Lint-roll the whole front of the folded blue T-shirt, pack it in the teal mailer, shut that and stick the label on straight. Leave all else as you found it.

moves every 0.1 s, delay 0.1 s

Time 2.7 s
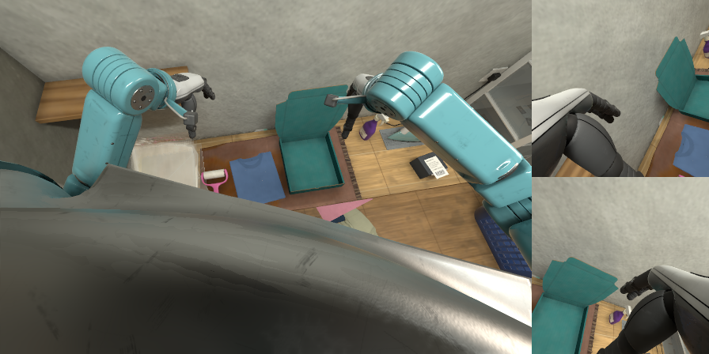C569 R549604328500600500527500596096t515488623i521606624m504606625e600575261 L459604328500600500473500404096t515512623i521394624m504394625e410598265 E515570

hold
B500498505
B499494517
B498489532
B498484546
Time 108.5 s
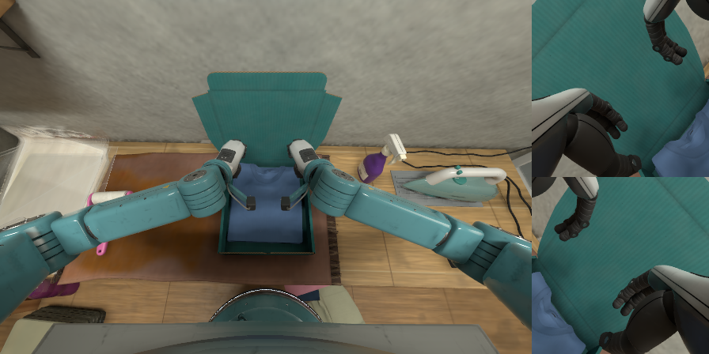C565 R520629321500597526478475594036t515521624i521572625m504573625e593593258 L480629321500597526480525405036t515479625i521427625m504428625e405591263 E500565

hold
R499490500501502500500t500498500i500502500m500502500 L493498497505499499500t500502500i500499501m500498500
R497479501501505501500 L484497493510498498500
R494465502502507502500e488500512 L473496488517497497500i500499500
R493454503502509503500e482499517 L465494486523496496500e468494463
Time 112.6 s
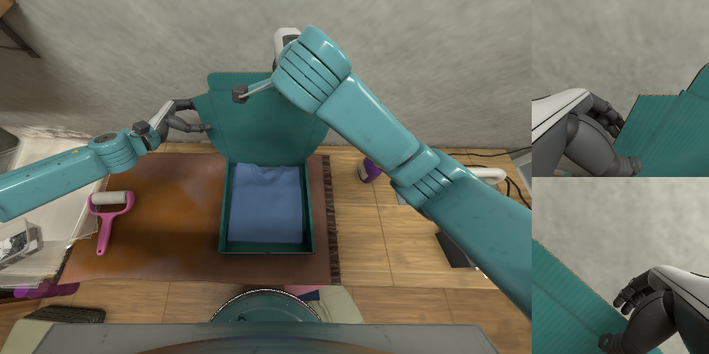C565 R508578346500593537501463593040t515520624i521574625m504574625e567580285 L459610346588542523525500403040t515480625i521426625m504426625e380570258 E500565

Rt500505500i500496500m500495500 Lt500494500i500504500m500505500
Rt500504500i500496500m500495500 Lt500495500i500504500m500505500
Rt500504500i500496500m500495500 Lt500495500i500504500m500505500
Rt500504500i500496500m500495500 Lt500495500i500504500m500505500
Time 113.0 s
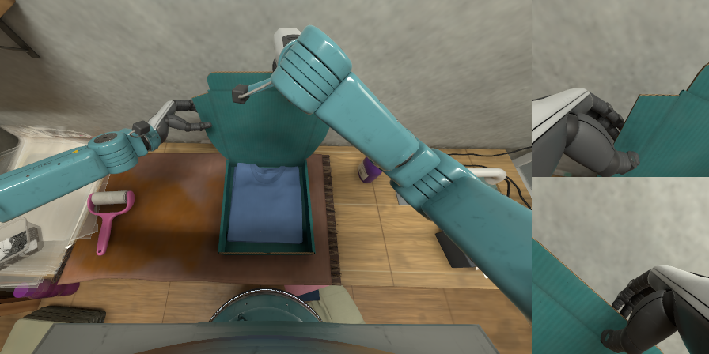C565 R508578346500593537501463593028t515526624i521569625m504567625e567580285 L459610346588542523525500403026t515473625i521431625m504433625e380570258 E500565

Rt500504500i500496500m500495500 Lt500495500i500504500m500505500
Rt500504500i500496500m500495500 Lt500496500i500504500m500505500
Rt500504500i500496500m500495500 Lt500495500i500504500m500505500
Rt500504500i500496500m500495500 Lt500495500i500504500m500505500
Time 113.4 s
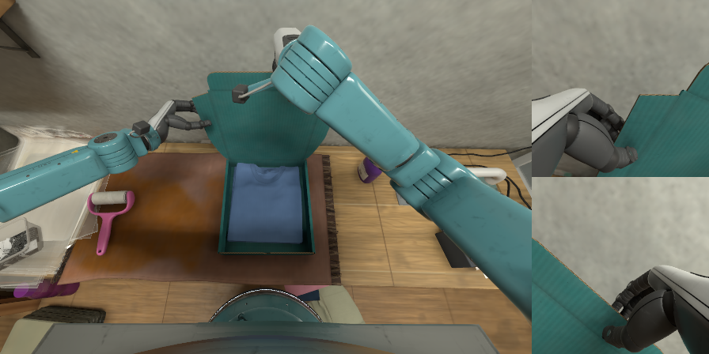C565 R508578346500593537501463593017t515530624i521564625m504561625e567580285 L459610346588542523525500403015t515467625i521436625m504439625e380570258 E500565

Rt500504500i500496500m500495500 Lt500495500i500504500m500505500
Rt500504500i500496500m500495500 Lt500495500i500505500m500505500
Rt500504500i500496500m500495500 Lt500495500i500505500m500505500
Rt500505500i500496500m500495500 Lt500498500i500505500m500506500
